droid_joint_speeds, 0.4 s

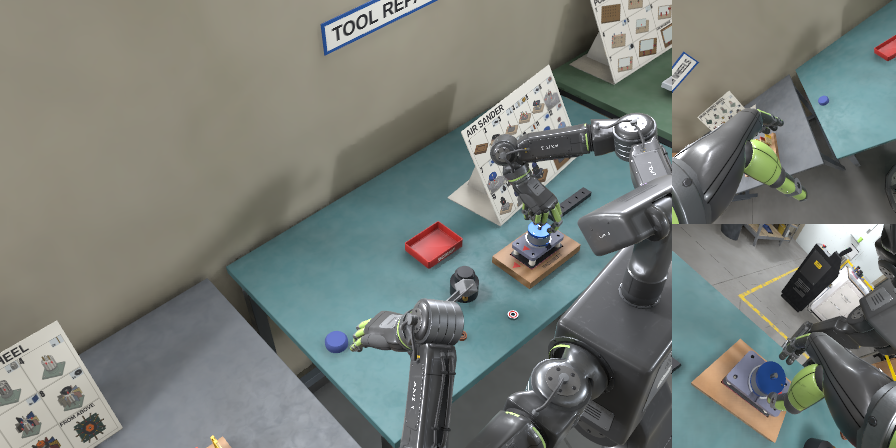R joints 100 52 -113 85 -63 109 32, 394 -343 995, -3 -1 -100, -100 0 3, 54, tips 15 12 124, 23 82 125, 6 81 125, -10 40 66, -21 39 60. L joints 96 88 -39 130 103 -106 44, 291 341 1248, 0 0 -100, -100 0 0, 96, tips 15 12 123, 21 -106 124, 4 -106 125, -13 -107 122, -28 -104 102. Torso joints 471. Base. Camera -199 862 2266, 55 -47 -69, -72 -69 -10

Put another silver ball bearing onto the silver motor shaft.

[0.01, -0.26, 0.06, 0.49, -0.03, -0.06, 0.29, 0.44, 0.000, 0.000, 0.000, 0.000, 0.000, 0.000, 0.000, 0.000, 0.000, 0.000, 0.000, 0.000, 0.000, 0.000, 0.000, 0.00, 0.00, 0.00, 0.00, 0.00, 0.00, 0.00, 0.00, 0.000, 0.000, 0.000, 0.000, 0.000, 0.000, 0.000, 0.000, 0.000, 0.000, 0.000, 0.000, 0.000, 0.000, 0.000, 0.000, 0.000, 0.000, 0.000]
